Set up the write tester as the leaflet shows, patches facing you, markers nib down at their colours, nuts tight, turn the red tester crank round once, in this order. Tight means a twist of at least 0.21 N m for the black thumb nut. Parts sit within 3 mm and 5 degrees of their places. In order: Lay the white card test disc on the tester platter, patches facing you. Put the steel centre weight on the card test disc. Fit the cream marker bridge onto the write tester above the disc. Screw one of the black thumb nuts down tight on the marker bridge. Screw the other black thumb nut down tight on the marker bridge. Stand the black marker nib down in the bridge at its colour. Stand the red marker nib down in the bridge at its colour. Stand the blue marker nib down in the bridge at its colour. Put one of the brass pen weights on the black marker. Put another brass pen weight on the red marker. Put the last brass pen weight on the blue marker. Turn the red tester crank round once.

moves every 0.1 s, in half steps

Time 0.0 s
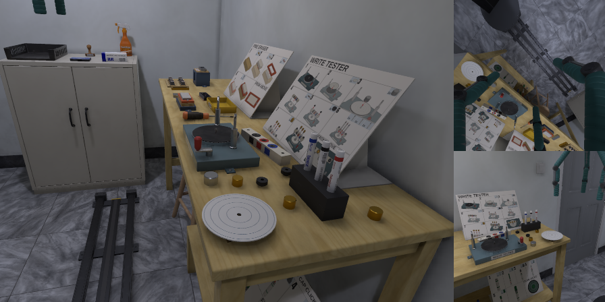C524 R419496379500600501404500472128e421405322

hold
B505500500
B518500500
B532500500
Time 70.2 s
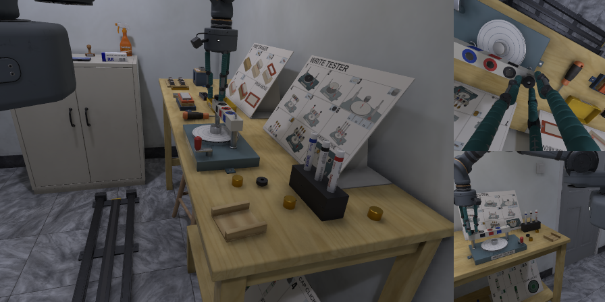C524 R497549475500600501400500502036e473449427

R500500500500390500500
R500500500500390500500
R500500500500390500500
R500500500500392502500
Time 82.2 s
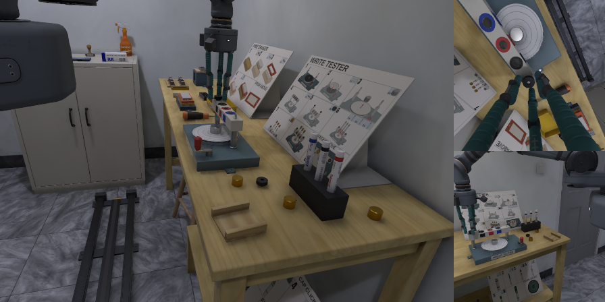C524 R497549475501600500410500457035e473449427

hold
hold
hold
hold
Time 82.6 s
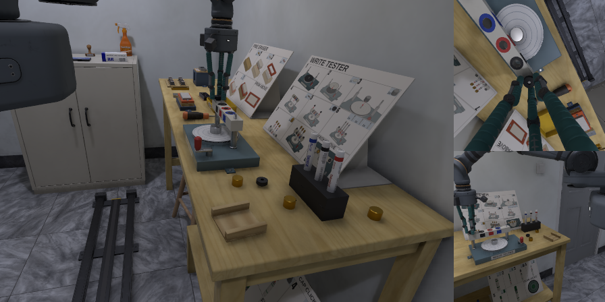C524 R497549475501600500409501458026e473449427

R498500500500506500500
R498500500500546500500
R498500500500588500500
R498500500500606500500
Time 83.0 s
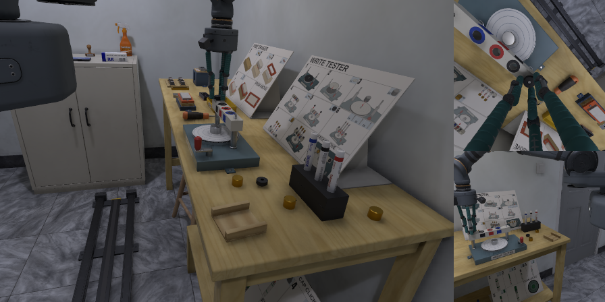C524 R497549475501600500401501488028e473449427

R498500500500606500500
R498500500500564500500
R498500500500524500500
hold
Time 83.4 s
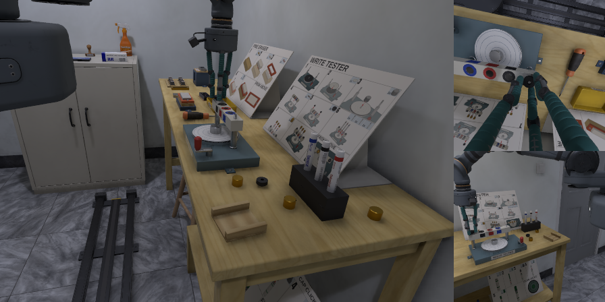C524 R497549475501600500407501537027e472450427

hold
R498500500500524500500
R498500500500542500500
R498500500500532502500
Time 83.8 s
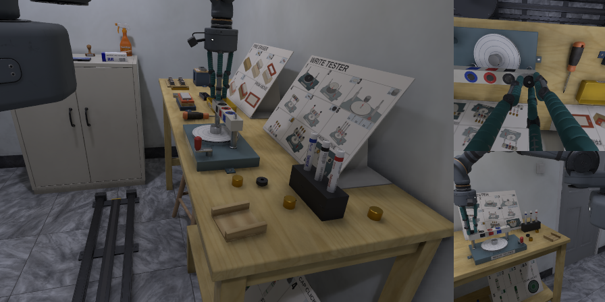C524 R497549475501600500414500551027e472450427

R498500500500512502500
hold
hold
R498500500500522500500
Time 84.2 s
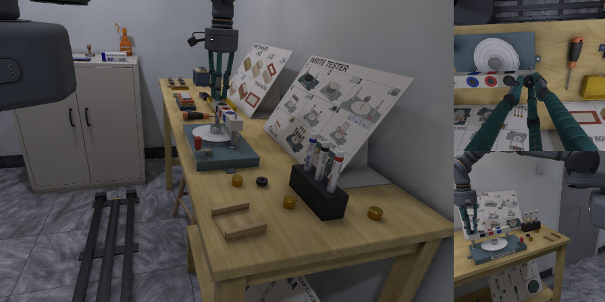C524 R497549475500600500417500555026e472450427

R498500500500542500500
R498500500500532500500
hold
hold
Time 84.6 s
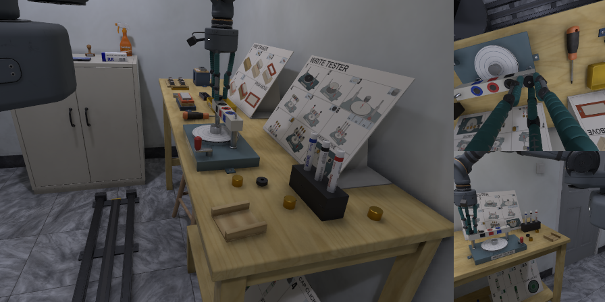C524 R497549475500600501429500570026e471450427

R498500500500502500515
hold
hold
R500500500500502500500
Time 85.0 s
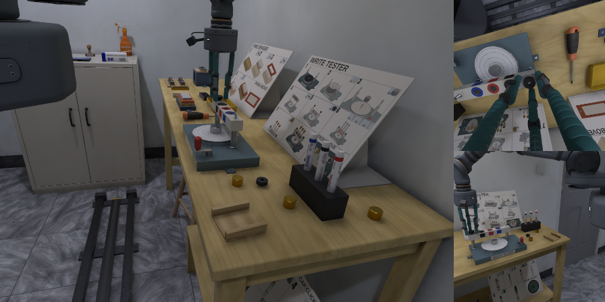C524 R497549475500600500429500571041e471450427

R502496500
R502478500
R503460493500494500500
R514464456500472500500e500452476
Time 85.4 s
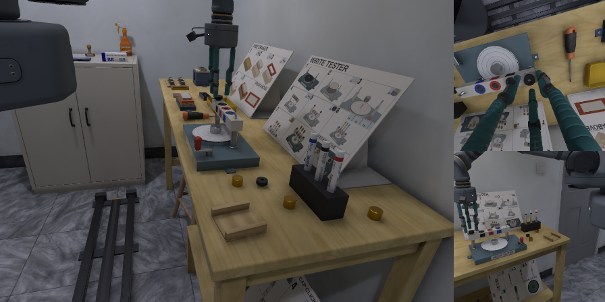C524 R497544474500600501428500570041e471447426

R532478418500446500500
R537488401500436500500
R540496396500434502500
R538502395498434502500
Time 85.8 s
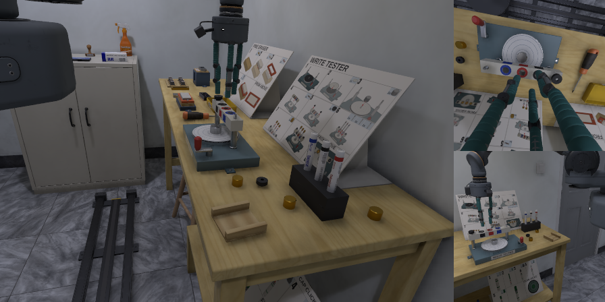C524 R505541454500600501405500532041e475433415

R538502395498434500500
R538504395498432500500
R538508397498432502500
R537520399498432502500
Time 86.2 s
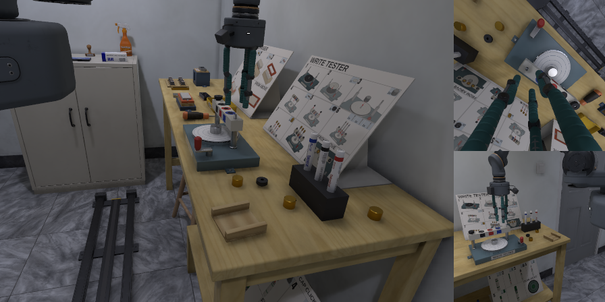C524 R513542431501600501402501481041e483425403

R536534405500430502500
R533550411500430500500
R532562416498430500500
R529570422498432500500
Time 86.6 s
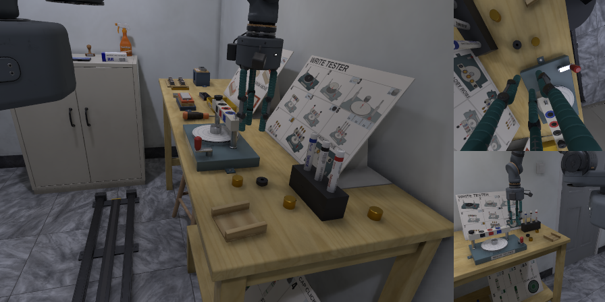C524 R521552411500600501425501434041e496428394

R528576426500434500500
R528576428500434500500
R525572431500438500500
R516544458500462498500
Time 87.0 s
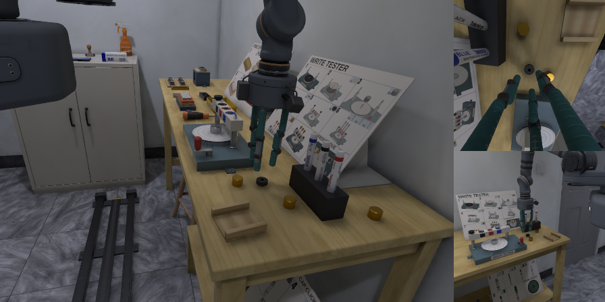C524 R527569395499600500465500406041e511439387

hold
hold
R498498502500500500500
R500500500
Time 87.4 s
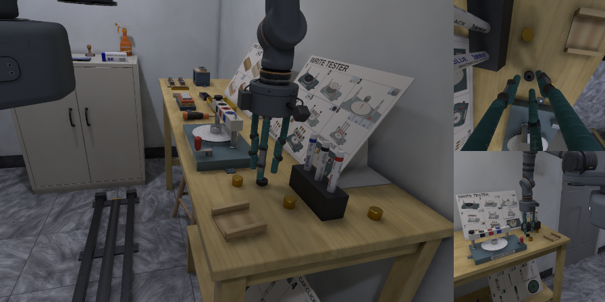C524 R527571393500600500471501404041e512440386

hold
R500504500
R500524500
R504542499
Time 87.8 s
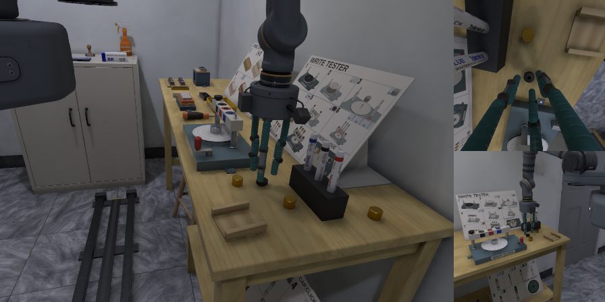C524 R528573393500600501471501404041e513442386

R504534499
R502514500
R498502500
hold
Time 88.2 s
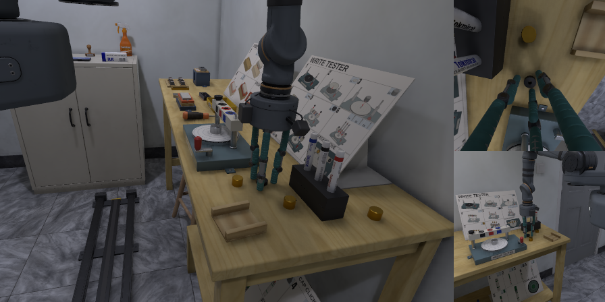C524 R528578393500600501471501404042e515446387

hold
R500500500500500500460
R500500500500500500460
R500500500500500500460
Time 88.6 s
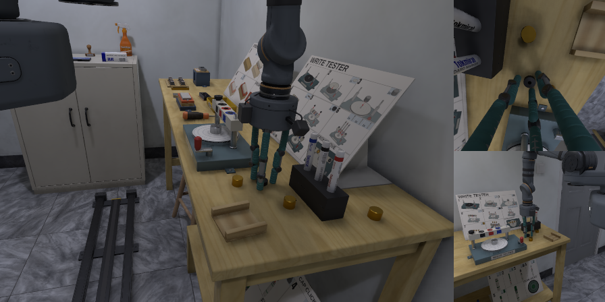C524 R528578393500600501471501404035e515446387

hold
hold
hold
R500498500
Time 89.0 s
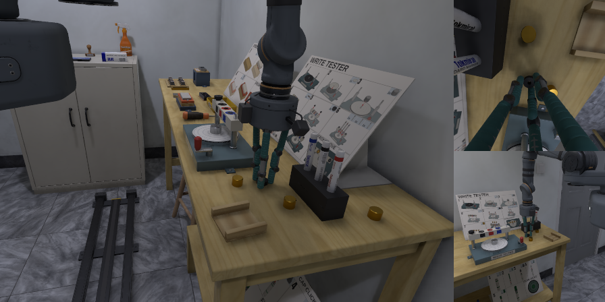C524 R528578393500600501471501404026e515446387

R500488500
R498474502500498500500
R491450515500490500500
R484426530500482500500
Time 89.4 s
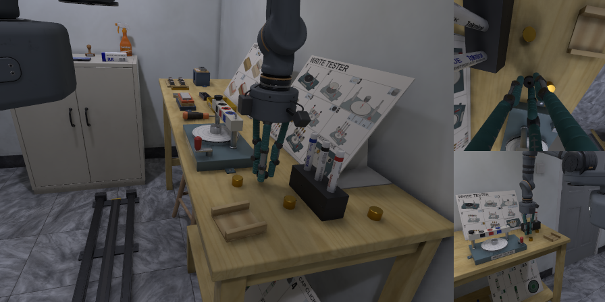C524 R527569395501600501476501403026e510437387

R479418537498478500500
R477418538498478502500
R479420539500478502500
R478422541500478502500
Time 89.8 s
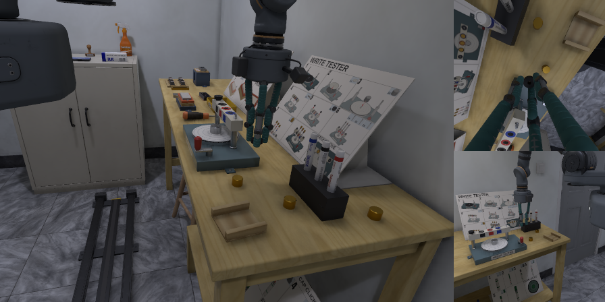C524 R523553403501600500490500400026e500426389

R472432552500476502500
R465446565500474500500
R461468576500474500500
R459488580500476500500
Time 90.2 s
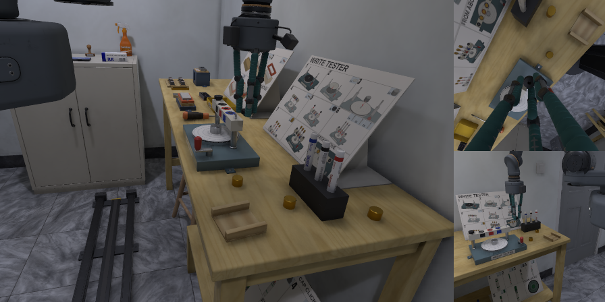C524 R516541416501600500509500400026e489419393

R456504581500478500500
R462512574502480500500
R477510545502486500500
hold
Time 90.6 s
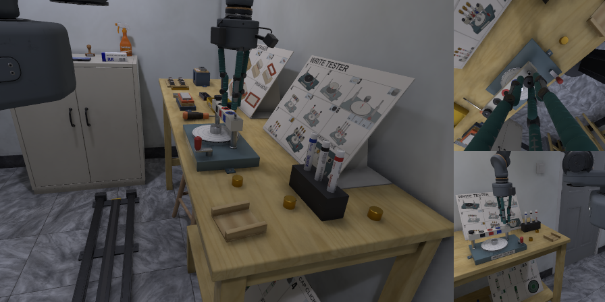C524 R508543431501600500524500403026e483423403

hold
hold
R500500500
hold
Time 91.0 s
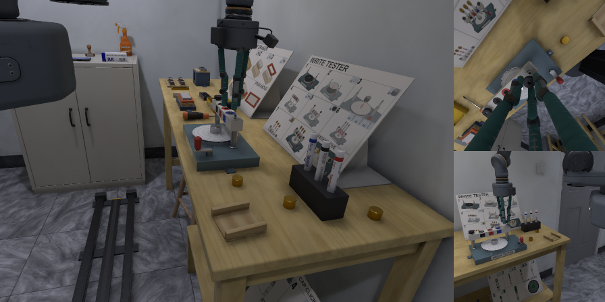C524 R508543431500600501524500403026e483423402

hold
R500500502
hold
hold
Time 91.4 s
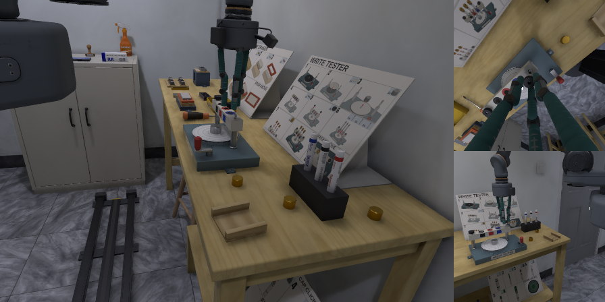C524 R508543431500600500524500403026e483423403

hold
hold
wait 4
R500500498
hold
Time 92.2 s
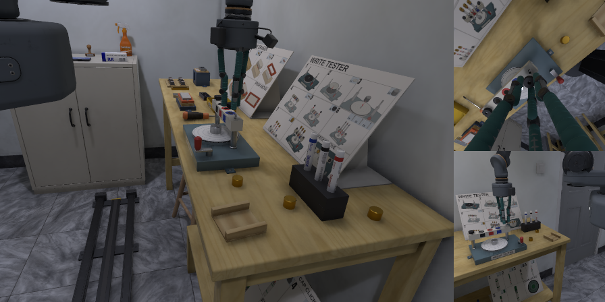C524 R508543431500600500524500403026e483423403

hold
hold
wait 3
R512510492
R521520488
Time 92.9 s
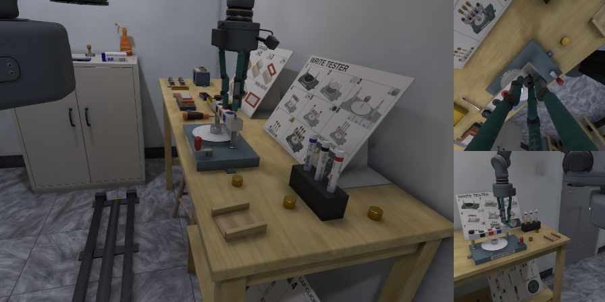C524 R509544430500600500524500403026e484423403

R516516491
hold
hold
hold
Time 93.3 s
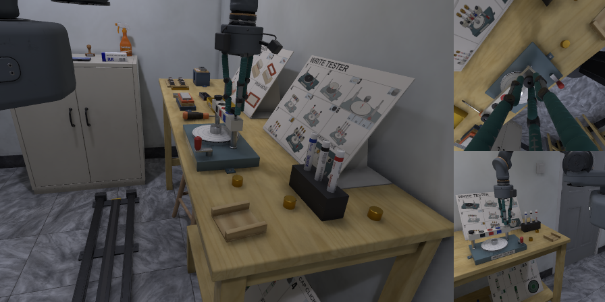C524 R510545429500600500524500403026e486424402

R500502500
R502506500
R502508500
R500506500
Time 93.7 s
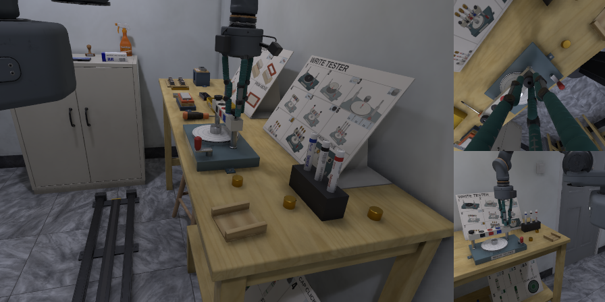C524 R511547429500600500524500403026e487425403

hold
R500502500
hold
R500500500
hold
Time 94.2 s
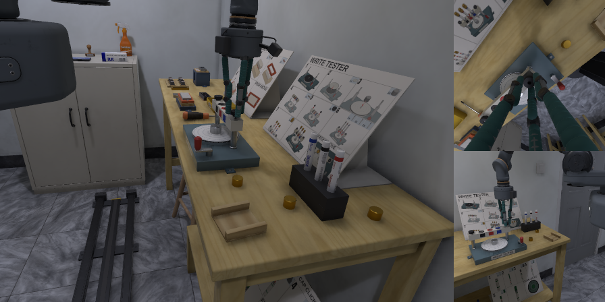C524 R511547429500600500524500403026e487425403

R500502500
R500506500
R500506500
R500506500500508500500
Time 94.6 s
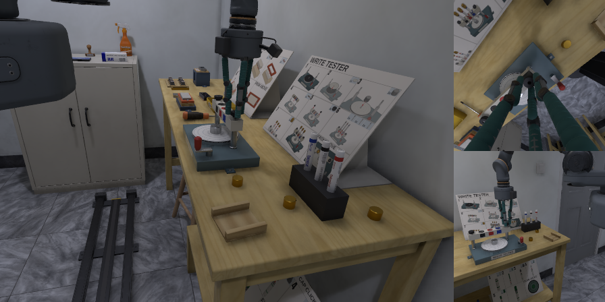C524 R511547429500600500523500403026e487426403

R500506500500546500500
R500506500500586500500
R500506500500604500500e487508506
R500506500498608500500
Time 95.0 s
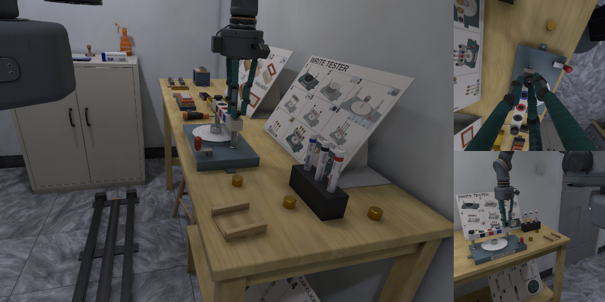C524 R511548429500600501461501408026e486426404

R500506502498608500500
R500506500500608500500
R500506500500608500500
R500506500500608500500
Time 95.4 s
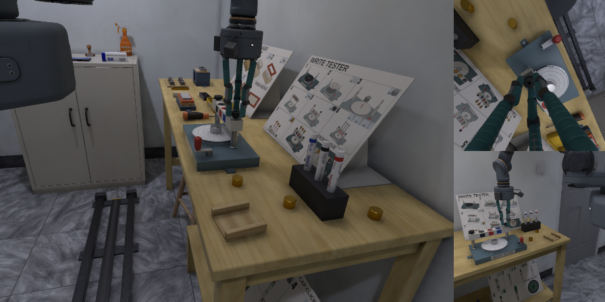C524 R511548429501600501406501465026e484427404

R500504500500606500500
R500504502500608500500
R500504502500608500500
R500504502500610500500
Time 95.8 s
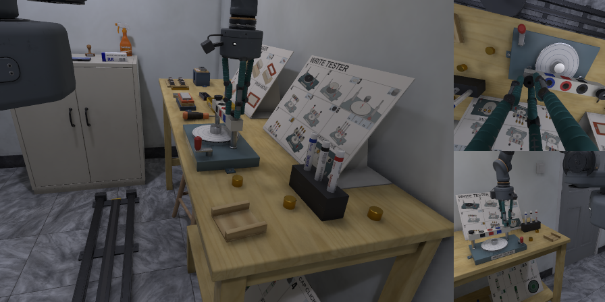C524 R511548429501600501410500544026e482428404

R500504500500608500500
R500504500500606502500
R500504502498608502500
R500504502498610500500
